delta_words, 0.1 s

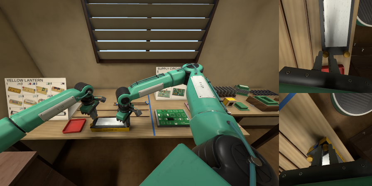R -76 476 367, 0 100 0, -43 0 -90, 16. L -296 475 421, 0 100 0, -19 0 -98, 16. Base. Camera 546, 0 56 83, 100 0 0

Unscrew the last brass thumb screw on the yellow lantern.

R left 1 ccw 28 open 10 L right 1 ccw 28 open 10 B500500500
